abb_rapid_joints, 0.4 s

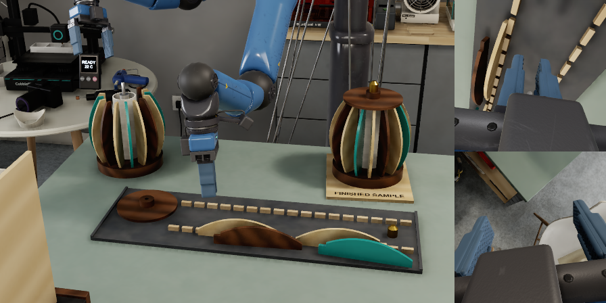R joints -28 58 55 33 -104 -105, 599 199 1072, -17 50 -85, 62 73 31, 94. L joints 70 30 89 -9 -111 -73, 240 736 944, -8 19 -98, 0 -98 -19, 17. Torso joints 670. Base. Camera 117 1900 1593, 6 -90 -43, -100 -6 -2
T_ROB_R: MoveAbsJ [-28.5,57.8,55.1,32.8,-104.2,-104.9], vmax, fine, tool0;
T_ROB_R: g_MoveTo 94.0;
T_ROB_L: MoveAbsJ [69.6,30.5,88.8,-8.7,-110.6,-72.6], vmax, fine, tool0;
T_ROB_L: g_MoveTo 17.2;
Set_torso [669.6];
Set_base [0.0,0.0,0.0];

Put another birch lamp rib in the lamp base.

T_ROB_R: MoveAbsJ [-28.4,57.8,55.1,32.8,-104.3,-104.9], vmax, fine, tool0;
T_ROB_L: MoveAbsJ [73.5,43.9,64.9,-10.3,-108.9,-85.0], vmax, fine, tool0;
Set_base [0.0,-0.1,0.0];
